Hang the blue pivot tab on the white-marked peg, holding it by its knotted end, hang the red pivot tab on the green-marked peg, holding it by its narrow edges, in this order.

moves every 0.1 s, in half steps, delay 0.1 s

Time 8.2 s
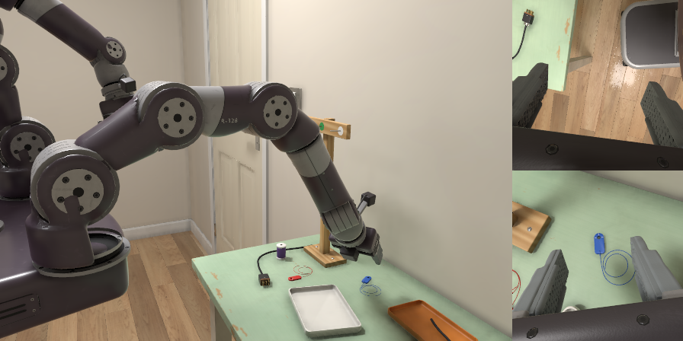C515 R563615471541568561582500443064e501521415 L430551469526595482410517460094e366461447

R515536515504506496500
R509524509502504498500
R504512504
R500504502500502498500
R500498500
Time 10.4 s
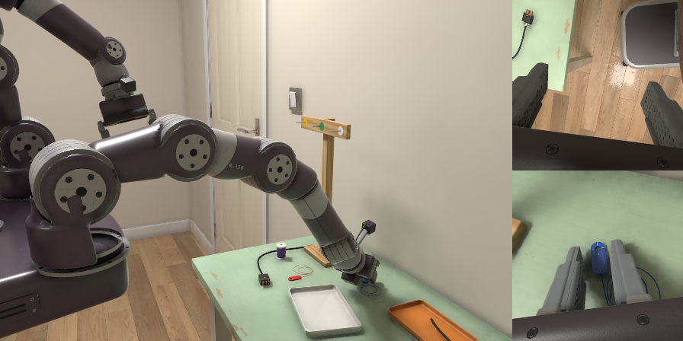C515 R568633480546565561580500439028e501543420 L430551469526595481410517460094e366461447

hold
hold
hold
R498506498498500500472
hold
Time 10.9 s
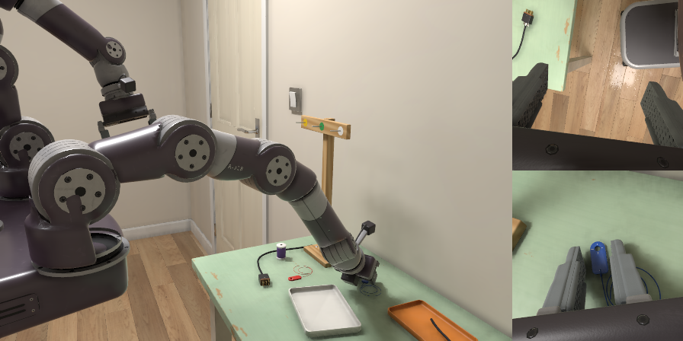C515 R568633480546564561580500439028e501544420 L430551469526595481410517460094e366460447

hold
R502506498
R502504498
R500498498
R500488498
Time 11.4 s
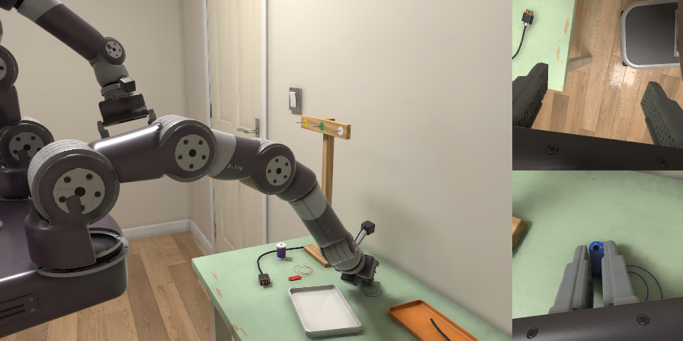C515 R567633480546565561580500440015e501544420 L430551469526595481410517460094e366461447

R500472500
R498460500
R496452498
R496448498
R498454500
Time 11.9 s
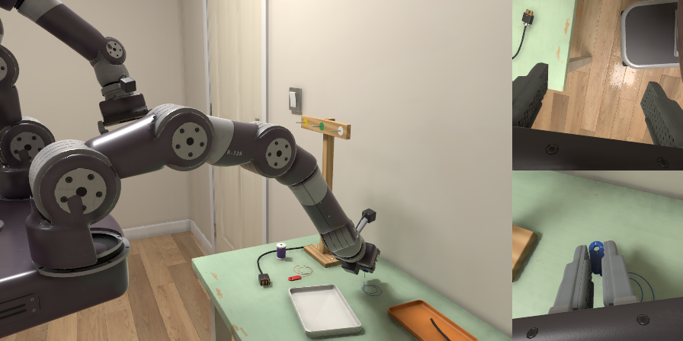C515 R568624480547565560580499439015e501537420 L430551469526595481410517460094e366461447

R498466500
R498480500
hold
hold
hold
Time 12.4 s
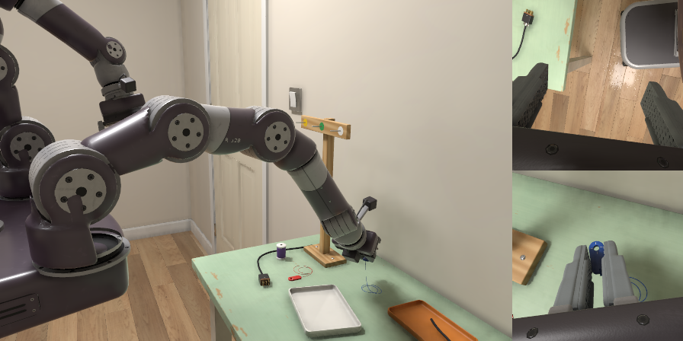C515 R568618480546565560580500439015e500530420 L430551469526595481410517460094e366461447

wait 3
Re496508498 Le502500502
Re489516493 Le502500502
Re485522490 Le502500502
Re483524488 Le502500500
R498498500e485524490 Le502500500
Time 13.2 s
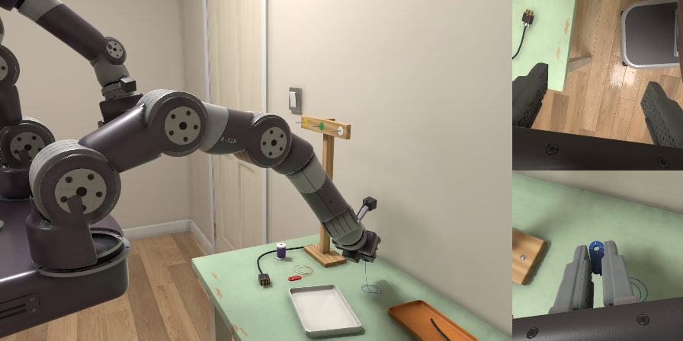C515 R568618480546565560580500439015e498532419 L430551469526595481410517460094e366460447

Re485524490 Le502500500
Re485526490 Le502500502
Re487524491
Re487526491 Le498504498
Re485528490 Le500498500
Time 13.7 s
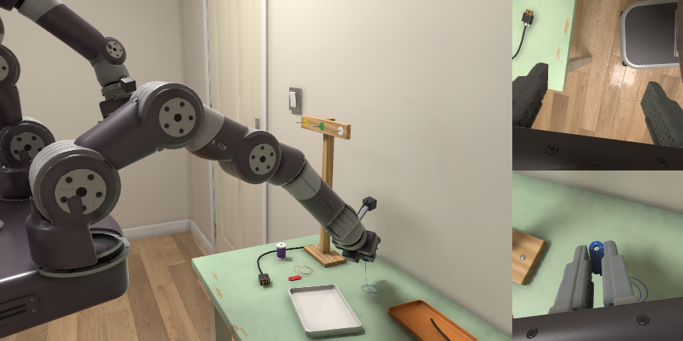C515 R568618480546565560580499439015e493539416 L430551469526595481410517460094e366461447

Re487528491 Le502494502
Re487530491 Le502496502
R496496498500500502500e489518493
R490490495498500504500e494496497
R485484492493502505500e498466504 Le504496502
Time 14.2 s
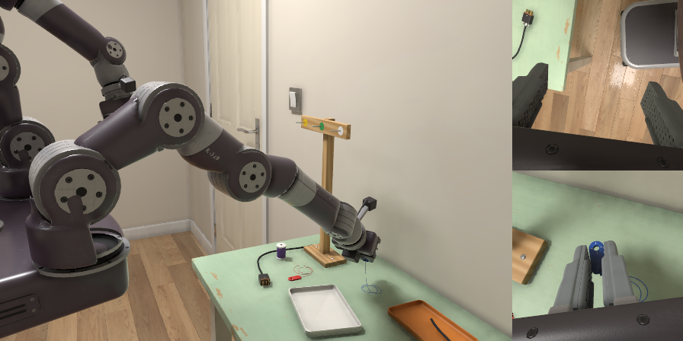C515 R567618480546565560580500439015e489545414 L430551469526595481410517460094e366461447

R477476490489504505500e497440508 Le502500502
R468472483485510505500
R460466478480516502500
R456462476478522496500
R458458478481526486500
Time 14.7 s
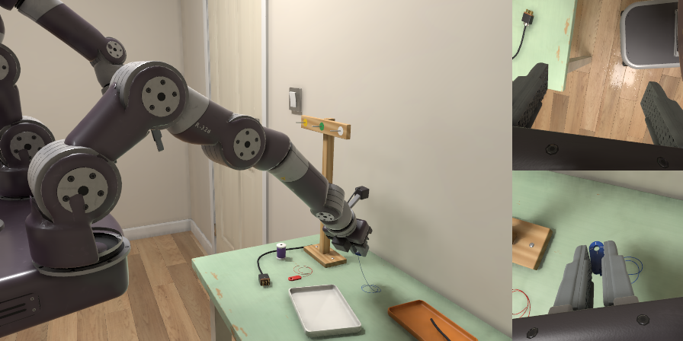C515 R561612476548573549575496434015e487529416 L430551469526595481410517460094e366460447

R464460480486526479500
R466462483490524475500
R469462485495522471500
R471462487501520468500e453492509
R473462491507516465500e459500506
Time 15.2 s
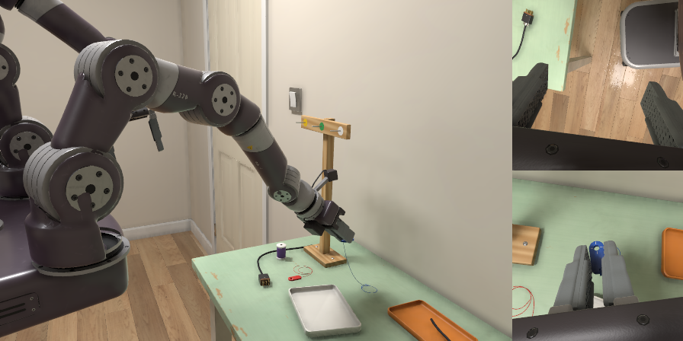C515 R552601472570565529555476420015e475514420 L430551469526595481410517460094e366460447

R475460494509512465500e462508502 Le498502498
R474460495511510465500
R474460495515508465500
R476462498517504466500
R476462500518502464500
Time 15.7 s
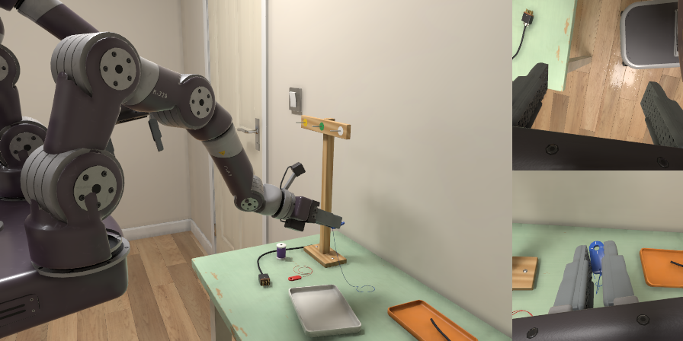C515 R544590471589536526538470412015e465516421 L430551469526595481410517460094e366461447

R476460502518500464500
R476460502519498466500e491520511
R476460504519498468500e494518516
R475460506519496466500e493526511
R475460508519496466500e492536503 Le496508498
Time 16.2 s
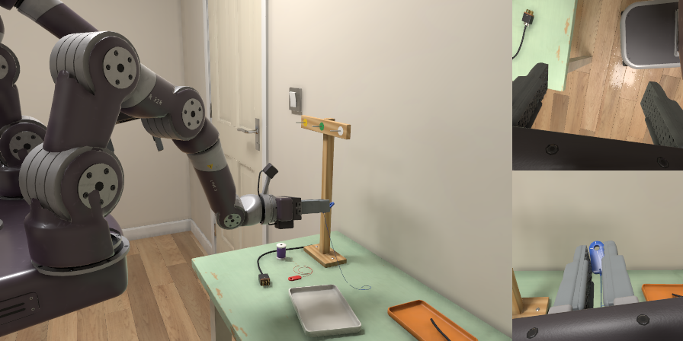C515 R538580472595502530530476408015e461521422 L430551469526595481410517460094e366460447

R475458510521494466500
R475458510521494468500
R477458512521494468500
R479456514521492468500
R478456518521492468500
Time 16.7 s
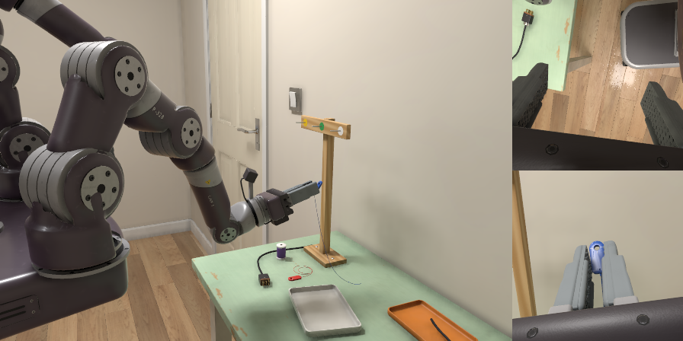C515 R531569475589468532529485405015e460530424 L430551469526595481410517460094e366461447

R482454520523492470500
R486456523520490476500
R492458523518488480500
R498462522515490485500
R502472516511492491500
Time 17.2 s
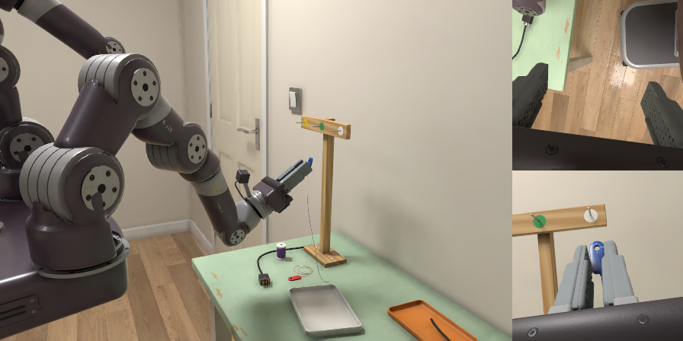C515 R527557481575442531536496407015e462537427 L430551469526595481410517460094e365461447

R501480510507494495500
R502486504504496498500
hold
hold
hold
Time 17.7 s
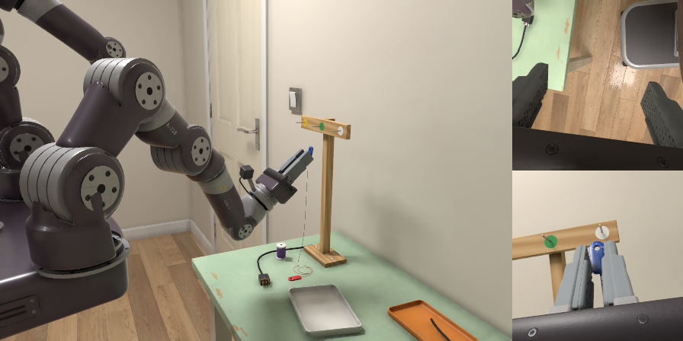C515 R528552484571437530540501408015e463538428 L430551469526595481410517460094e366461447

hold
R498498500
hold
hold
R502492498
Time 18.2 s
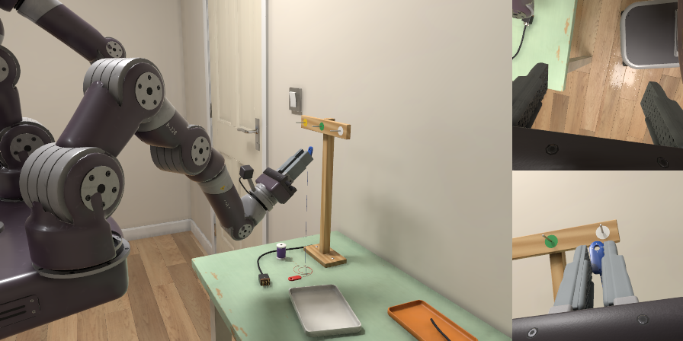C515 R528552484571437530540501408015e463538428 L430551469526595481410517460094e366461447

R506480499
R512470499
R516464502
R520466502
R524466504
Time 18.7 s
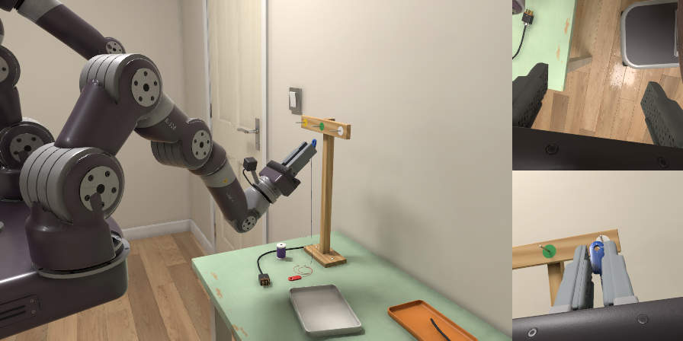C515 R530547485571437531540500408015e464534427 L430551469526595481410517460094e366461447

R524474506
R522484506
R518494504
R512496503
R506498503
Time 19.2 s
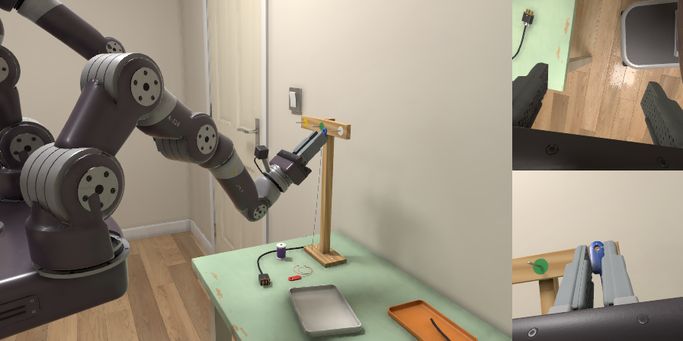C515 R537542487571436530540500408015e467532427 L430551469526595481410517460094e366461447

hold
hold
hold
hold
hold
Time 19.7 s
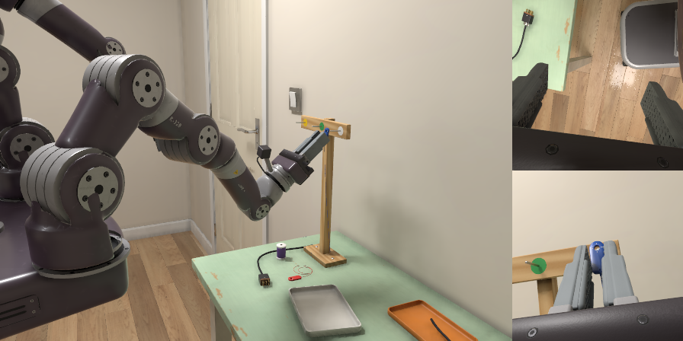C515 R538542487571437531540500408015e467533427 L430551469526595481410517460094e366461447

hold
R502498498
R506498501
R508498501
R508500501
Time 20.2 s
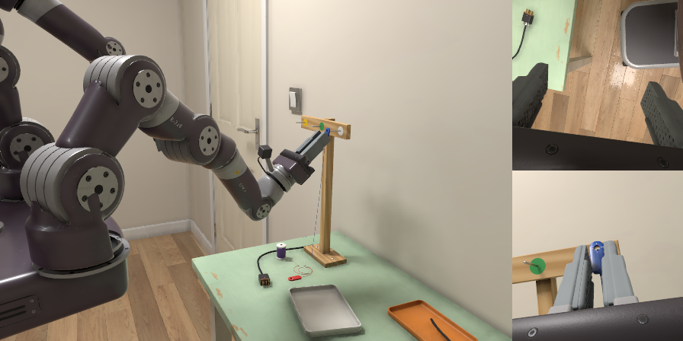C515 R538542488571437530540501408015e468533428 L430551469526595481410517460094e366461447

R508500503
R510498503
R512498503
R514500503
R512500503
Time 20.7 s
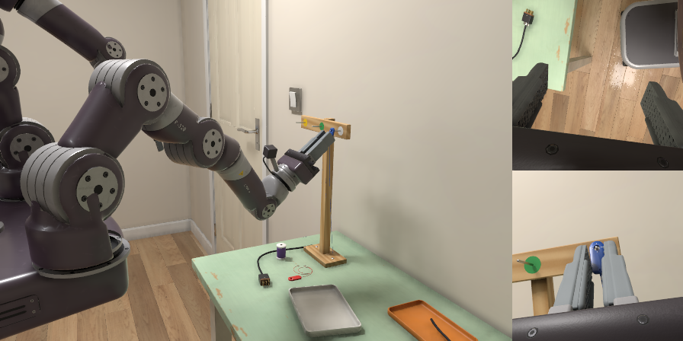C515 R541542489571437530540501408015e469535428 L430551469526595481410517460094e366461447

R510500503
hold
R500498500
hold
hold
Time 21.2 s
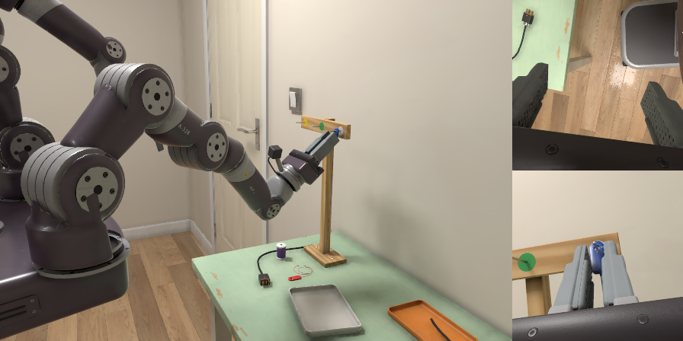C515 R544542490571437531540500408015e471536429 L430551469526595481410517460094e365461447

hold
hold
hold
R498498498500500500521
hold
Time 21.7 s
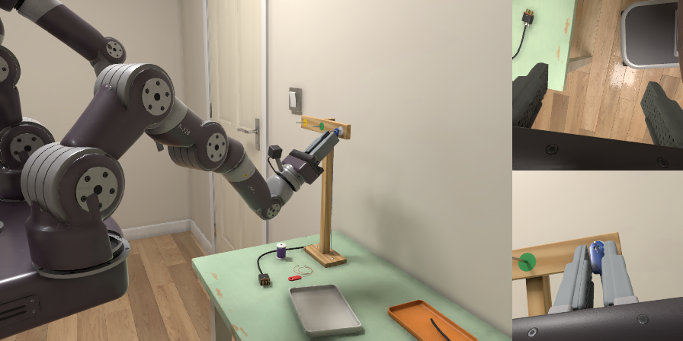C515 R544542490571437531540500408015e471536429 L430551469526595481410517460094e366461447

hold
hold
hold
hold
hold
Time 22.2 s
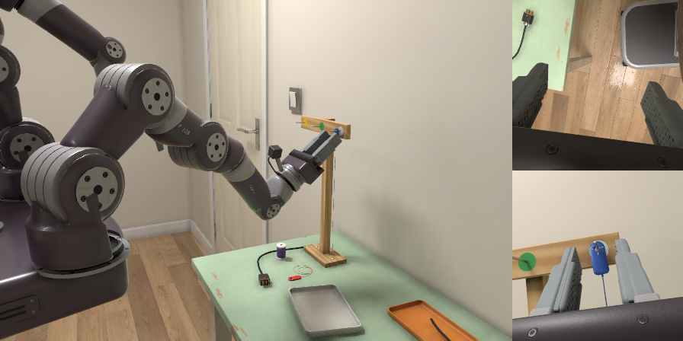C515 R544542490571437531540500408036e471536429 L430551469526595481410517460094e366461447

hold
R485502490
R468508483
R452514479
R442520474498502500508
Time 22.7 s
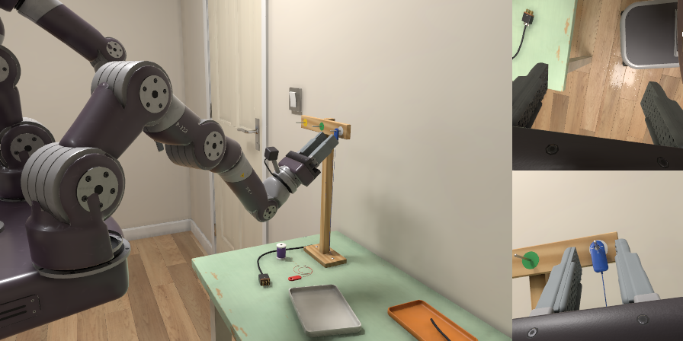C515 R541543488571437531540500408036e469535428 L430551469526595481410517460094e365461447

R438532474491508507500
R442546474486514517508
R454554479484512525500
R467558485483510529505e469474505 Le500498500
R477560490483508530500e477478508
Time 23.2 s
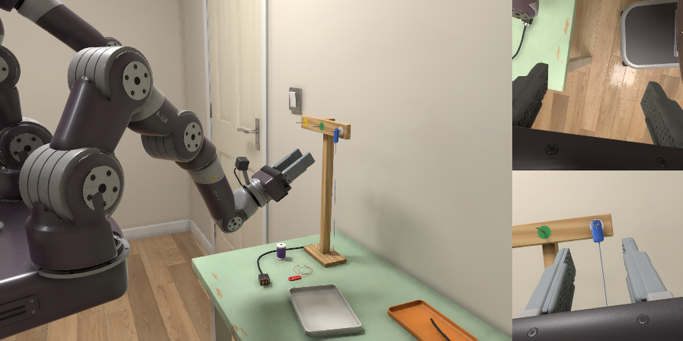C515 R526554482580449531534496406049e459531426 L430551469526595481410517460094e366461447

R483560492485506533505e478480504 Le504494502
R484560494487504533500
R484562494487504535504
R486560495489502535500
R488560495489502535500
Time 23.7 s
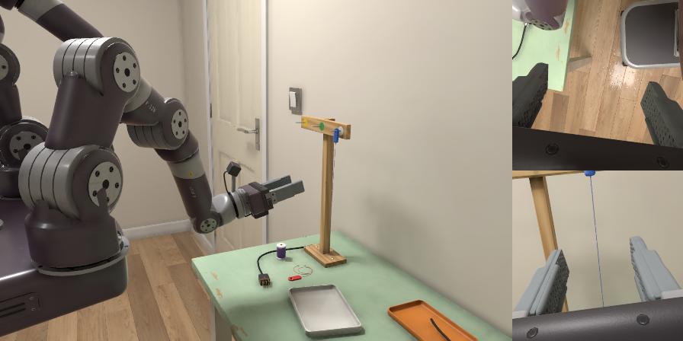C515 R521571481593480532531492405063e453525427 L430551469526595481410517460094e366460447

R492562495489502535500
R492560497491502535500
R492560497491500535500
R492562497491500535500
R494562497491500535500
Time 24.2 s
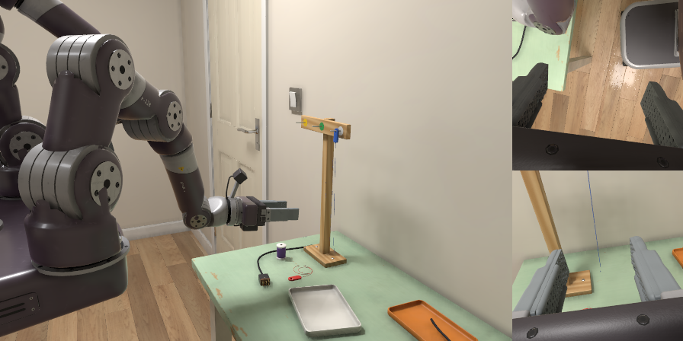C515 R519588480594514532533493406063e451522427 L430551469526595481410517460094e366460447

R496562500491500535500
R496562500493500535500
R498562502493500535500
R500562500493500535500
R502560502495500532500
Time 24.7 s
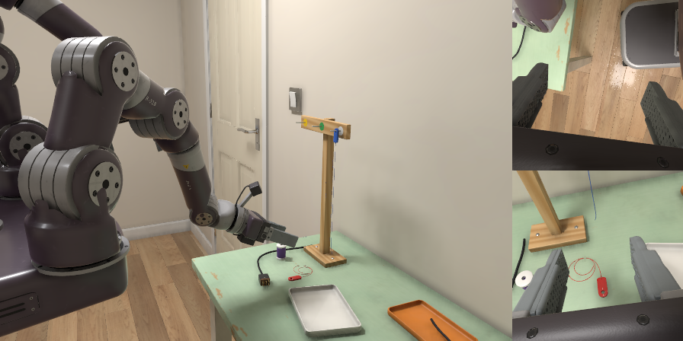C515 R518606481584546529534496406063e454522429 L430551469526595481410517460094e366460447

R506556503495498526500
R506550503496498518500
R506538503497500512500
R504524500
R504508500500498502500
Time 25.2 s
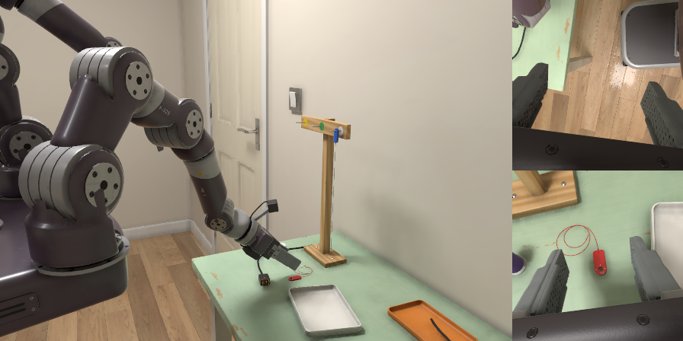C515 R519621482573563526535499406063e460527432 L430551469526595481410517460094e366460447

R500500498
hold
hold
R508506503502500500481
R515514508502500500465
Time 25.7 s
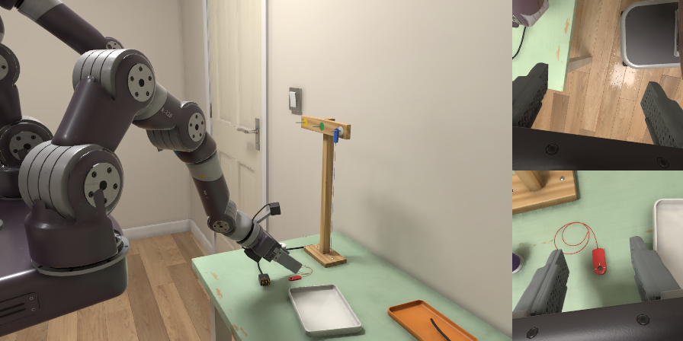C515 R520623482572564527535499406063e461528432 L430551469526595481410517460094e366460447

R519522510
R519526510500500500500
R516526506
R508524501
R502520500
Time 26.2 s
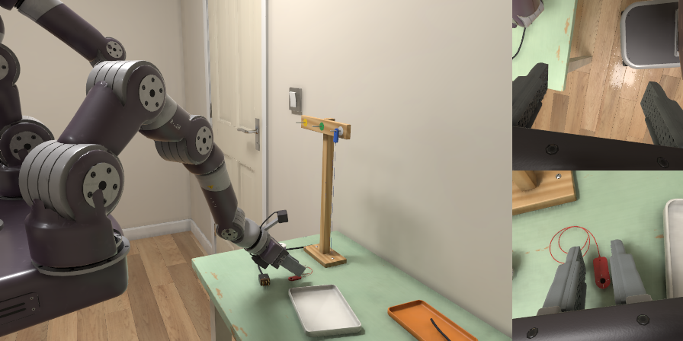C515 R525629484572564527535500406028e464535434 L430551469526595481410517460094e366460447

R500514500
R498510498
R498508498
R500508498500500500473
hold
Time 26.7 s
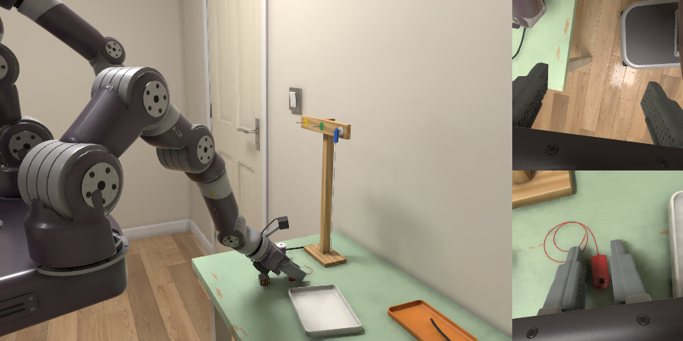C515 R525632484572564527535500406027e464539434 L430551469526595481410517460094e366460447

hold
hold
hold
R500500498
R500492498
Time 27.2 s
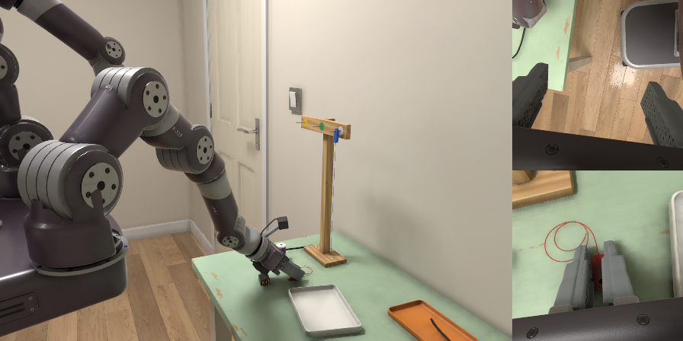C515 R525632485572563527535500406015e464539434 L430551469526595481410517460094e366460447

R502476498
R500460498
R498452496
R498450498
R500456500
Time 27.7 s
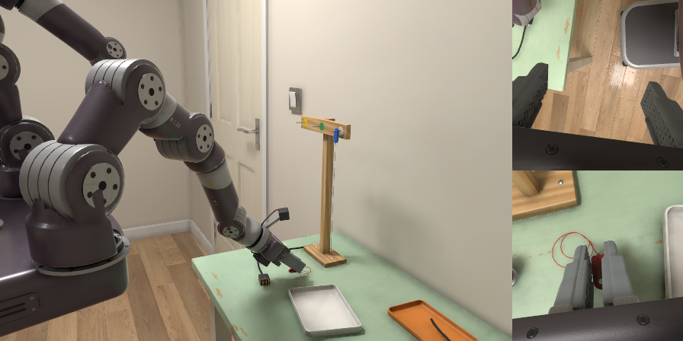C515 R525625484572564527535500406015e464532433 L430551469526595481410517460094e366460447

R500466500
R500480498
hold
hold
hold
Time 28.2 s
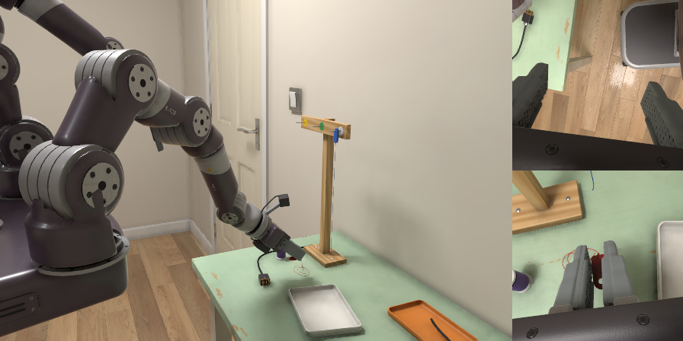C515 R525618484572564527535500406015e463526432 L430551469526595481410517460094e366460447

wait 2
R498482500498496500500
R498466500494492497500
R498458498492486495500
R498456500488480495500
R498458500485476492500
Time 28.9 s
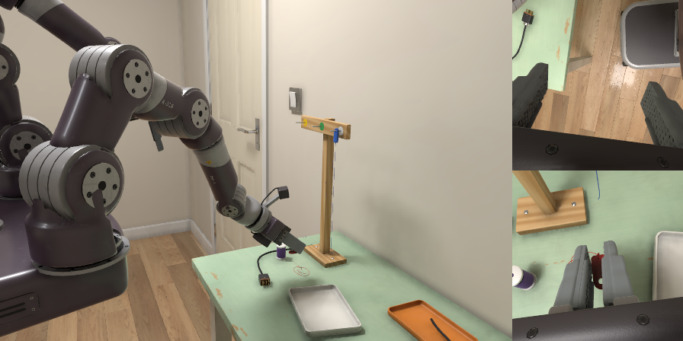C515 R525612485571564529541496409015e463521431 L430551469526595481410517460094e366460447

R498460502483472490500
R498464504481470490500
R498466504481472490500
R496466502481472488500
R496468502483470488500
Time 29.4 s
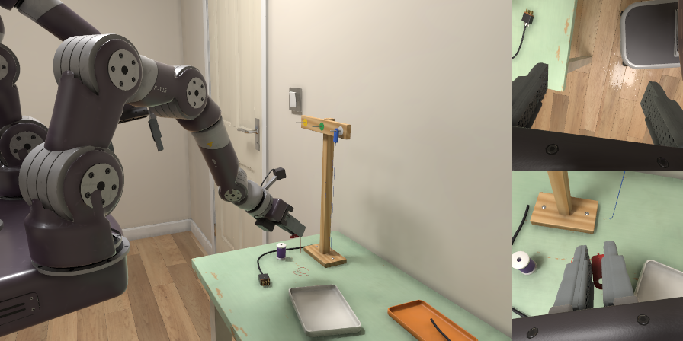C515 R525602486568563537562477425015e462512427 L430551469526595481410517460094e366460447

R496470504483470488500
R496470504481470488500
R496468504481470488500
R496470504483470488500
R496470504483470488500
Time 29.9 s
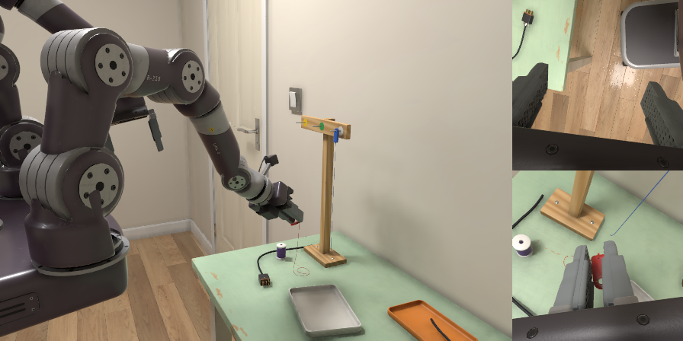C515 R523594487564563544576458451015e462505423 L430551469526595481410517460094e366460447

R494470503483470488500
R494470503483470488500
R496470504483470488500
R494470503481470488500
R493470505481470488500
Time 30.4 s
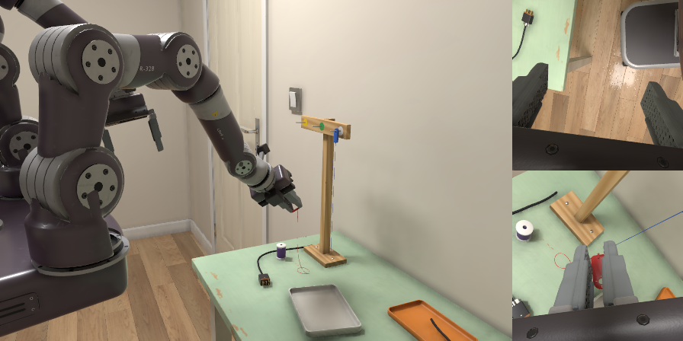C515 R522586488557564551580443482015e461499419 L430551469526595481410517460094e366460447

R493468505483470488500
R494470503483470488500
R494472503483472486500
R493470505483472486500
R493470505483470486500
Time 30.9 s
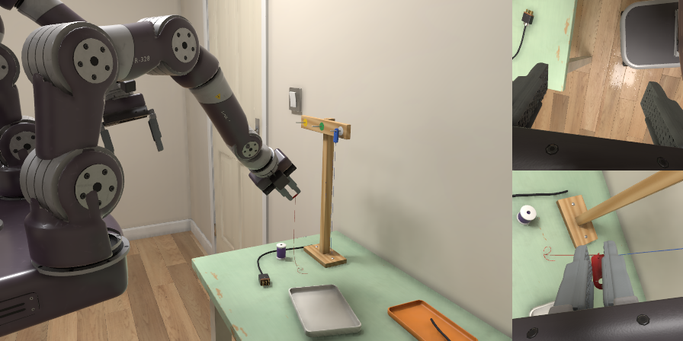C515 R520578489550566555572433514015e461493416 L430551469526595481410517460094e366460447

R493472505481470486500
R491472505481472486500
R491470505481472486500
R493470505481472486500
R493472505481472486500
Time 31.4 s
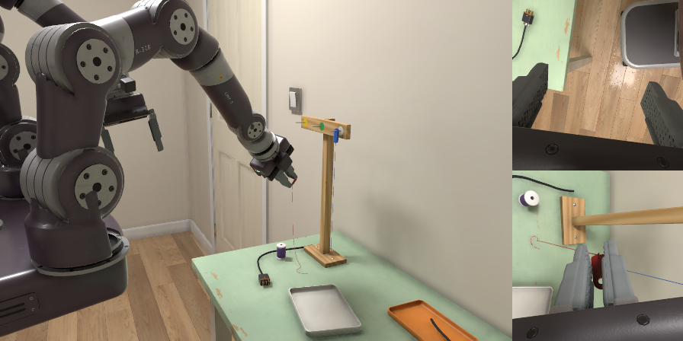C515 R519570491544570556555429545015e461486415 L430551469526595481410517460094e366460447

R493472505481472486500
R495472506483474486500e509460515 Le500502500
R498476504487480489500e508462517 Le500504500
R496484504491486491500e505476509 Le498504500
R496486504493488491500e498492500
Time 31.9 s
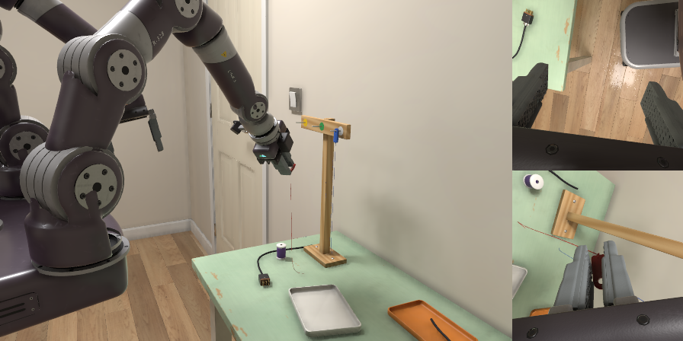C515 R517564493540574554532433567015e463476418 L430551469526595481410517460094e366460447

R498484502493488491500e496498498
R498480502489488489500e494496495
R496476504485482487500e492494497
R495472506482478482500
R497470508480474482500
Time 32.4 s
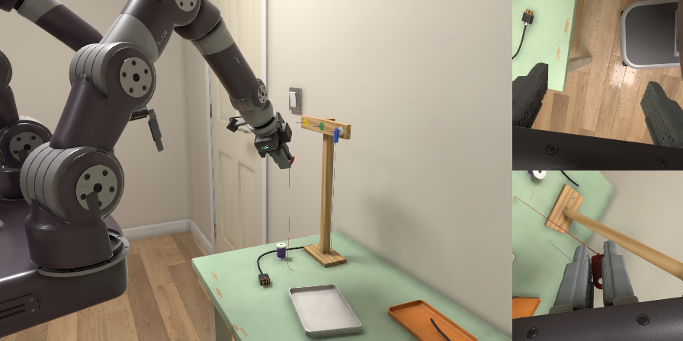C515 R516560494539575553516438577015e461474418 L430551469526595481410517460094e365461447

R497472508480474482500
R495472508480476482500
R497470510480476482500
R499468512480476482500
R501466514482476482500
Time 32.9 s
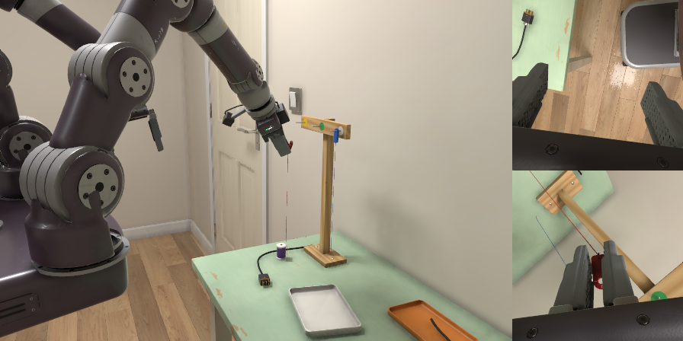C515 R516552496541578547487454588015e459473418 L430551469526595481410517460094e366461447

R502466516484478482500
R508468521485482485500
R516474524487488487500
R518480522491492489500
R515488515497494494500
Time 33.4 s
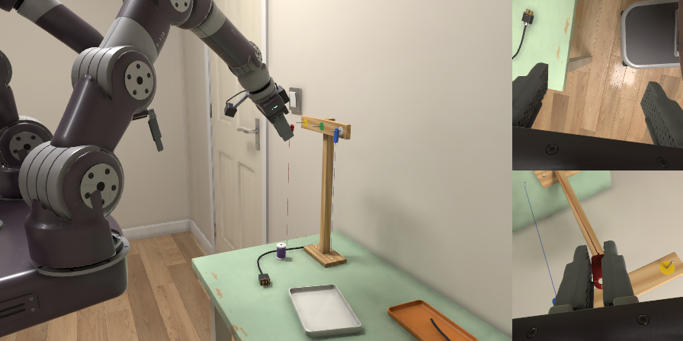C515 R518544502544579542465472589015e459475421 L430551469526595481410517460094e365461447

R509494509498498496500
hold
hold
hold
hold
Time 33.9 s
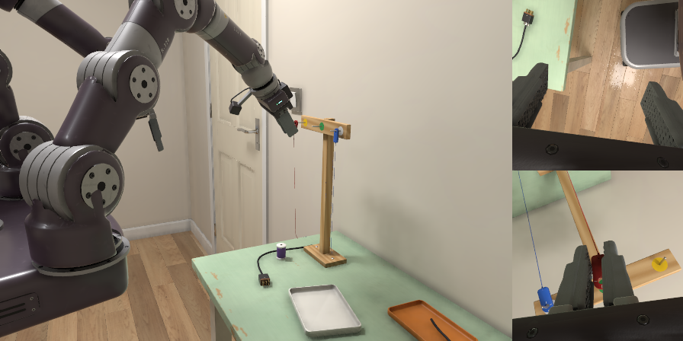C515 R520542505546578541462476589015e460477423 L430551469526595481410517460094e365461447

hold
hold
R500498496
hold
hold
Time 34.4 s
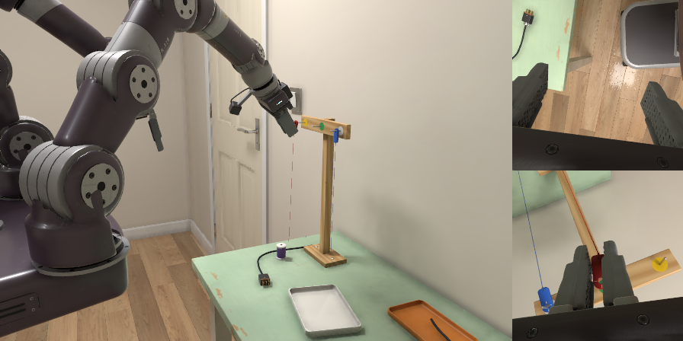C515 R520542504546578541462476589015e460477423 L430551469526595481410517460094e366461447

hold
hold
hold
hold
R506502503
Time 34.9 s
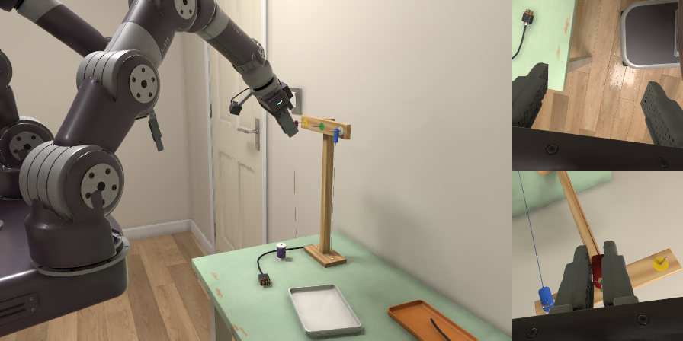C515 R520542504546578541462476589015e460477423 L430551469526595481410517460094e366461447

R515504508
R523506510
R527506513
R525506510
R521502508
